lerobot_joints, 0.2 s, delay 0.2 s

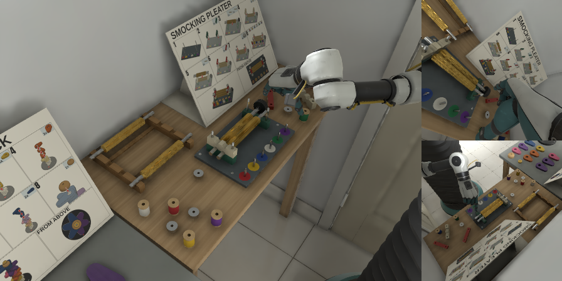R joints -8 33 110 -8 -91 51, 339 -482 128, -23 -20 -95, 65 -76 0, 72, tips 15 -12 123, 15 106 123, 6 43 74, -10 40 66, -22 39 60. Torso joints 408. Base. Camera 661 294 789, -11 -69 -71, -99 13 3
{"j1.pos": -7.9, "j2.pos": 33.0, "j3.pos": 109.7, "j4.pos": -7.6, "j5.pos": -91.2, "j6.pos": 50.5, "grip.pos": 75, "thumb_x.pos": 14.8, "thumb_y.pos": -12.4, "thumb_z.pos": 122.8, "index_x.pos": 14.9, "index_y.pos": 106.0, "index_z.pos": 123.4, "middle_x.pos": 6.0, "middle_y.pos": 43.3, "middle_z.pos": 74.3, "ring_x.pos": -9.5, "ring_y.pos": 40.1, "ring_z.pos": 66.1, "little_x.pos": -21.7, "little_y.pos": 39.3, "little_z.pos": 59.5, "t1.pos": 407.7, "forward.pos": 0.0, "left.pos": 0.0, "turn_left.pos": 0.0}

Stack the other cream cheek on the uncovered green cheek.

{"j1.pos": -7.9, "j2.pos": 33.0, "j3.pos": 109.7, "j4.pos": -7.5, "j5.pos": -91.2, "j6.pos": 50.6, "grip.pos": 75, "thumb_x.pos": 14.9, "thumb_y.pos": -12.5, "thumb_z.pos": 122.8, "index_x.pos": 14.9, "index_y.pos": 105.5, "index_z.pos": 123.2, "middle_x.pos": 6.0, "middle_y.pos": 43.2, "middle_z.pos": 74.0, "ring_x.pos": -9.5, "ring_y.pos": 40.1, "ring_z.pos": 66.2, "little_x.pos": -21.5, "little_y.pos": 39.3, "little_z.pos": 59.6, "t1.pos": 407.7, "forward.pos": 19.2, "left.pos": -1.8, "turn_left.pos": -8.4}
